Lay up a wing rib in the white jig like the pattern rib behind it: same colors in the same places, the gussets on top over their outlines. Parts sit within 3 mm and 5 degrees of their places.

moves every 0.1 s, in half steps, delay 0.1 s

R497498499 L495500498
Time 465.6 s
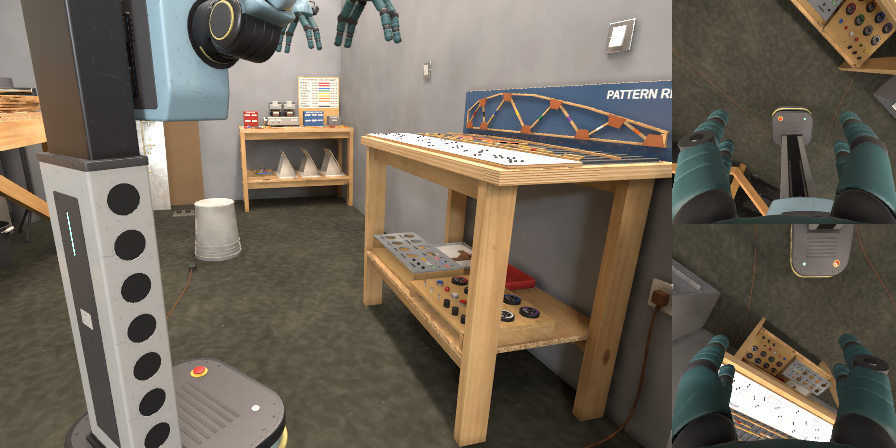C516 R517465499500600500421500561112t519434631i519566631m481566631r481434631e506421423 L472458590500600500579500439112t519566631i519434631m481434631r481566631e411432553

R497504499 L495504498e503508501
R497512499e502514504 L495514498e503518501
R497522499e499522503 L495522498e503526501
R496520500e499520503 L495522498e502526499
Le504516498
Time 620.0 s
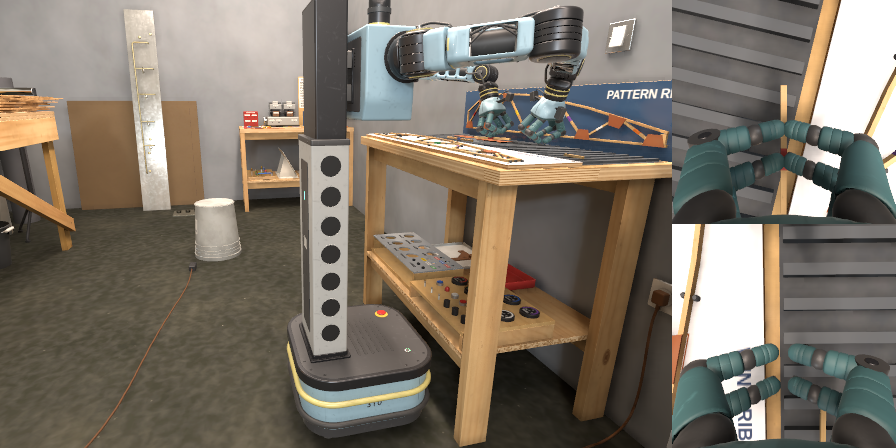C516 R646527557492594533597500524007t519488610i519512609m481511609r481489609e608467474 L634527606517594469411501454000t519507609i519494609m481493609r481507609e568468670

R500500572 L419500611501474502500
R499498575 L422500605502474504500
R498498576 L424500600501474502500i500501499
R497498579 L425500592499474503500
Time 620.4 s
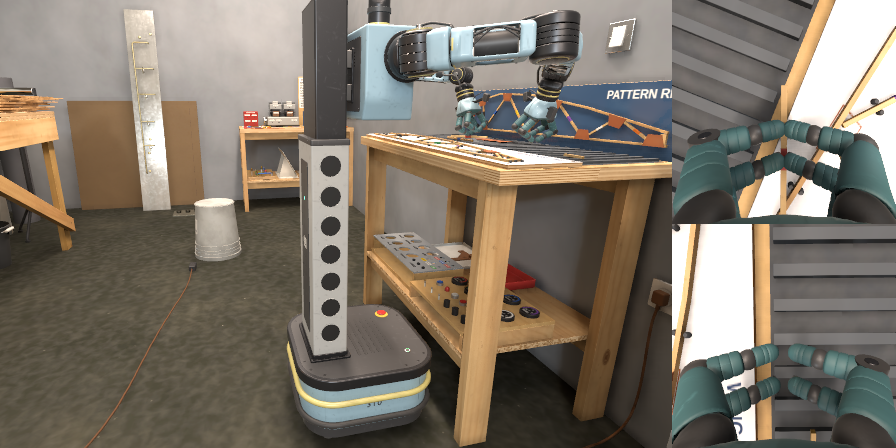C516 R646527570492594533597500524007t519488610i519512609m481511609r481489609e612467484 L621527625522594472419501441000t519507609i519494609m481493609r481507609e549468683

R498500581 L426500587501474502500
R497500583 L428500582501474502500
R496500586 L430500576501474502500
R496498590 L431500571501474502500
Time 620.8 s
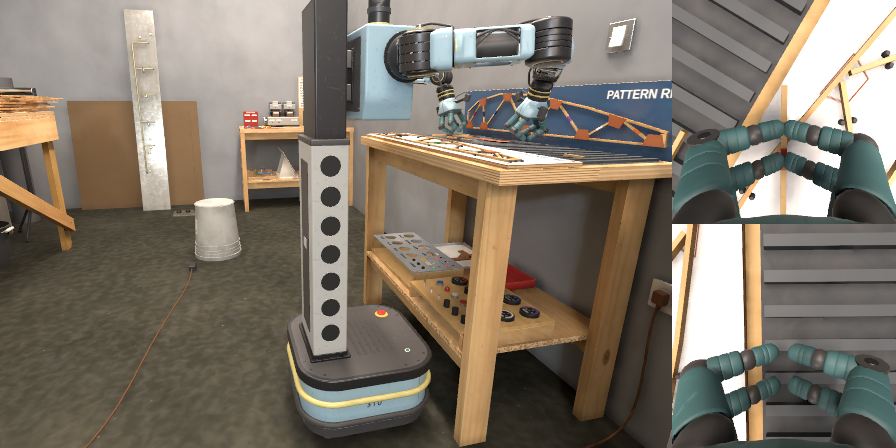C516 R646527583492594533597500524007t519488610i519512609m481511609r481489609e615468496 L609527640525594475429501429000t519506609i519493609m481493609r481507609e530470689

R495498593 L431500566501474502500
R495500596 L432500559501474502500
R494504594e493502601 L435502553501474502500
R493506590e487502600 L441502543501476502500
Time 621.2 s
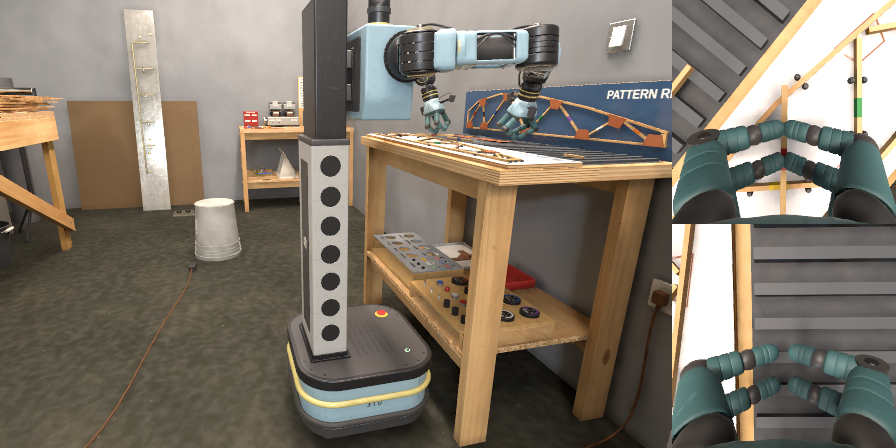C516 R645528599491594533597501524007t519488610i519512609m481511609r481489609e616469510 L598528651529594479441501420000t519506609i519493609m481493609r481507609e513472690

R496504582e482506589 L448502534501480502500
R495504564 L460500523499484503500
R496502543 L474500514501488502500
R498502522 L485500506
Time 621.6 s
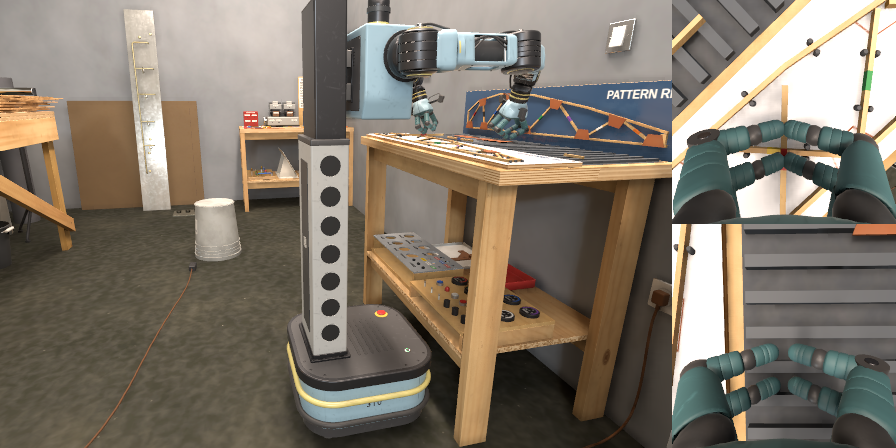C516 R645529613491594533597500524007t519488610i519512609m481511609r481489609e614469526 L590528657530594483450500413000t519506609i519493609m481493609r481507609e501473687

R499500507 Le494508497
L497498499500500500500
L499498498
hold
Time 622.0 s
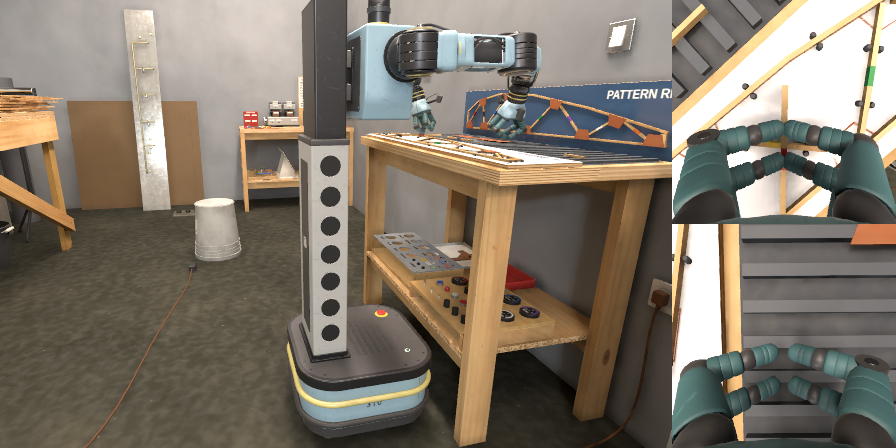C516 R645529615492594533597500524007t519488610i519512609m481511609r481489609e613470529 L589528657530594484452500412000t519506609i519493609m481493609r481506609e498474687

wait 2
Li500502499
R499498494 L500498496
hold
R499498494
hold
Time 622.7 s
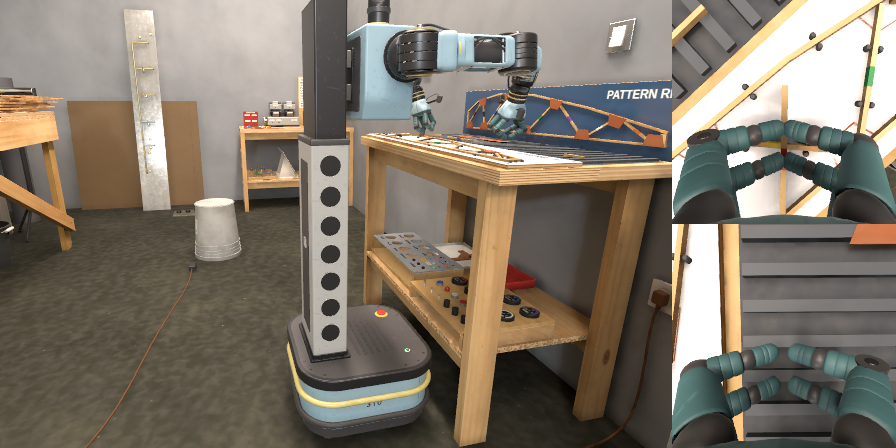C516 R645529614492594533597500524007t519488610i519512609m481511609r481489609e613470528 L589528657530594483452500412000t519506609i519493609m481493609r481506609e499474687

hold
hold
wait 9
B500503500
B500510500
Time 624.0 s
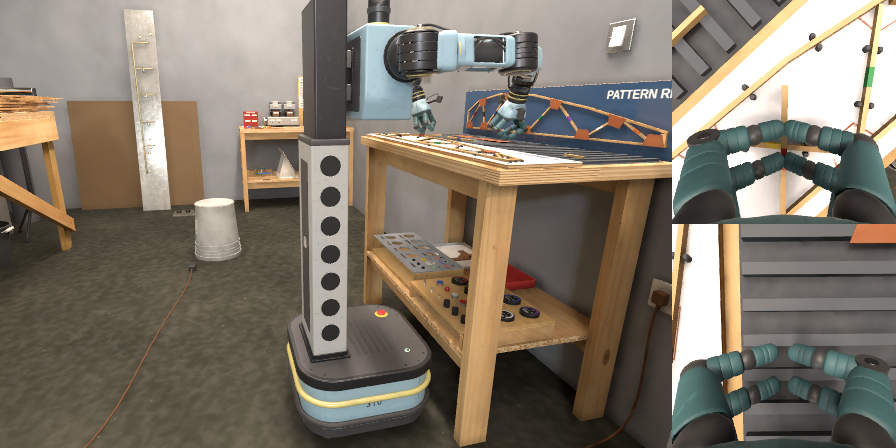C516 R645529614492594533597500524007t519488610i519512609m481511609r481489609e613470528 L589528657530594484452500412000t519506609i519493609m481493609r481506609e499474687

B500520500
B500530500
B500538499
R497500504 B500545499
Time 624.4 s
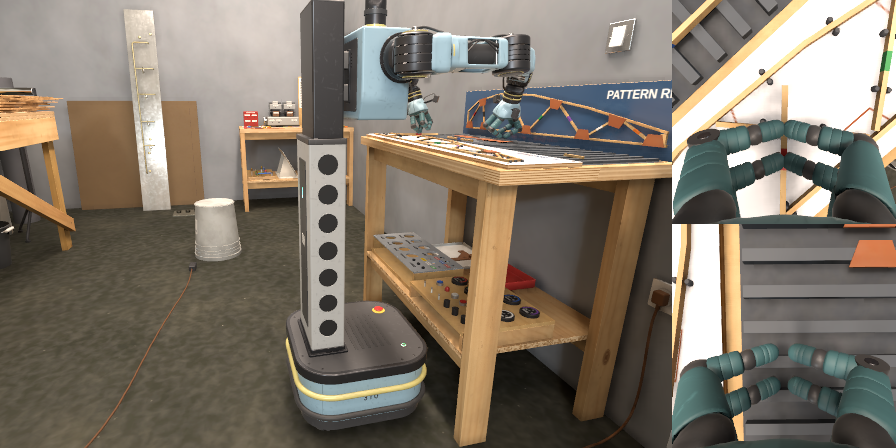C516 R643529623492594534597500524007t519488610i519512609m481511609r481489609e611470536 L587528666530594484452500412000t519506609i519493609m481493609r481507609e497474694

B501551499
B501556500
B500559500
B500561499
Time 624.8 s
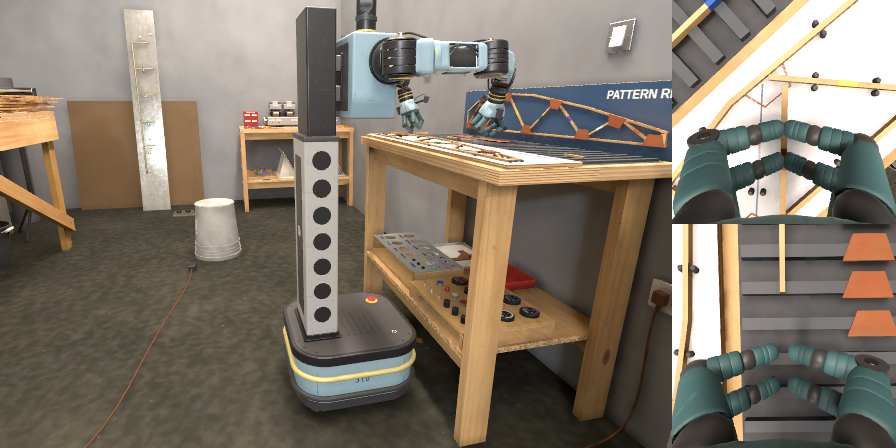C516 R638529645492594534597500524007t519488610i519512609m481511609r481489609e606470556 L582528688530594484452500413000t519506609i519493609m481493609r481507609e492474715

B500561499
B500559499
B501555499
L500498496 B501550499
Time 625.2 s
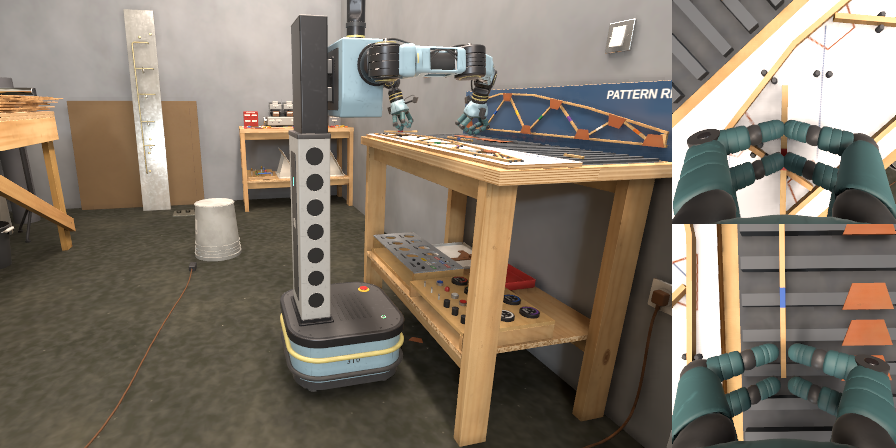C516 R631529670492594533597500523007t519488610i519512609m481511609r481489609e600470581 L576528713530594483451500413000t519506609i519493609m481493609r481507609e486474740

B500544500
B500537500
R497498495500500500500 B500528500
B500519500
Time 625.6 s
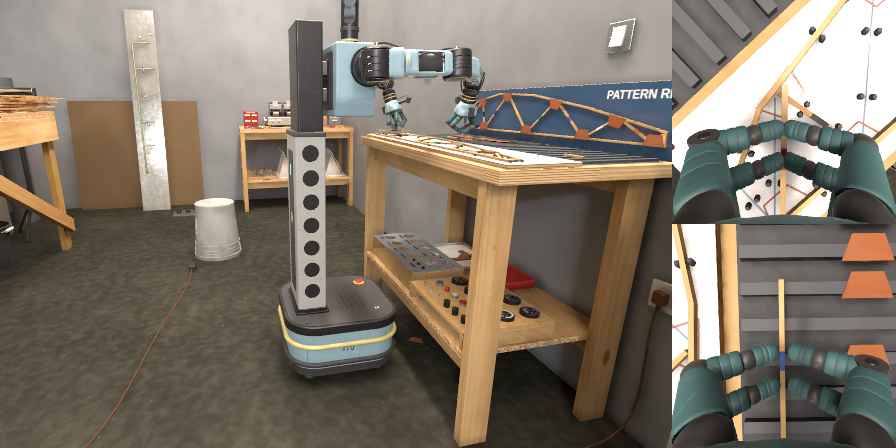C516 R627529688492594533597500523007t519488610i519512609m481511609r481489609e596470600 L572528731530594483451500413000t519506609i519493609m481493609r481507609e482474759

B500509500
hold
hold
hold
